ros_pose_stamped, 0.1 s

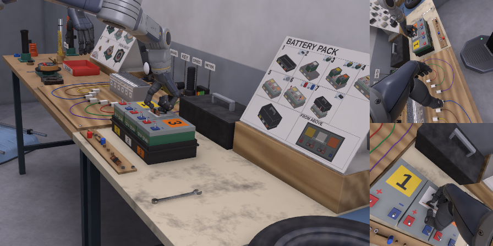R 538 -156 107, -46 2 -89, 89 -3 -46, 8, tips 18 30 106, 18 62 105, 6 44 71, -10 40 64, -21 39 58. L 419 271 252, -6 25 -97, -25 93 26, 85, tips 15 3 124, 21 -97 125, 4 -97 125, -12 -98 122, -27 -94 107. Base. Camera -90 -1344 534, 50 80 -32, 86 -51 6
right_pose: {position: {x: 0.5381, y: -0.1562, z: 0.1067}, orientation: {x: -0.699, y: -0.676, z: 0.164, w: 0.170}}
right_gripper: {position: 0.0081}
right_thumb: {thumb_x: 0.0176, thumb_y: 0.0297, thumb_z: 0.1065}
right_index: {index_x: 0.0182, index_y: 0.0621, index_z: 0.1050}
right_middle: {middle_x: 0.0065, middle_y: 0.0437, middle_z: 0.0707}
right_ring: {ring_x: -0.0098, ring_y: 0.0405, ring_z: 0.0641}
right_little: {little_x: -0.0212, little_y: 0.0387, little_z: 0.0577}
left_pose: {position: {x: 0.4190, y: 0.2706, z: 0.2515}, orientation: {x: 0.128, y: -0.983, z: -0.130, w: 0.016}}
left_gripper: {position: 0.0847}
left_thumb: {thumb_x: 0.0151, thumb_y: 0.0030, thumb_z: 0.1243}
left_index: {index_x: 0.0211, index_y: -0.0965, index_z: 0.1253}
left_middle: {middle_x: 0.0038, middle_y: -0.0970, middle_z: 0.1253}
left_ring: {ring_x: -0.0125, ring_y: -0.0976, ring_z: 0.1217}
left_little: {little_x: -0.0274, little_y: -0.0945, little_z: 0.1072}
base: {forward: 0.0000, left: 0.0000, turn_left: 0.000}

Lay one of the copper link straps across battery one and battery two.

right_pose: {position: {x: 0.5382, y: -0.1579, z: 0.1016}, orientation: {x: -0.698, y: -0.674, z: 0.168, w: 0.174}}
right_gripper: {position: 0.0148}
right_thumb: {thumb_x: 0.0176, thumb_y: 0.0297, thumb_z: 0.1064}
right_index: {index_x: 0.0152, index_y: 0.0750, index_z: 0.1101}
right_middle: {middle_x: 0.0065, middle_y: 0.0437, middle_z: 0.0726}
right_ring: {ring_x: -0.0098, ring_y: 0.0406, ring_z: 0.0659}
right_little: {little_x: -0.0211, little_y: 0.0386, little_z: 0.0588}
left_pose: {position: {x: 0.4199, y: 0.2703, z: 0.2513}, orientation: {x: 0.128, y: -0.983, z: -0.129, w: 0.016}}
left_gripper: {position: 0.0852}
left_thumb: {thumb_x: 0.0152, thumb_y: 0.0034, thumb_z: 0.1236}
left_index: {index_x: 0.0212, index_y: -0.0967, index_z: 0.1252}
left_middle: {middle_x: 0.0037, middle_y: -0.0970, middle_z: 0.1250}
left_ring: {ring_x: -0.0124, ring_y: -0.0977, ring_z: 0.1216}
left_little: {little_x: -0.0282, little_y: -0.0974, little_z: 0.1058}
base: {forward: 0.0001, left: -0.0001, turn_left: 0.000}
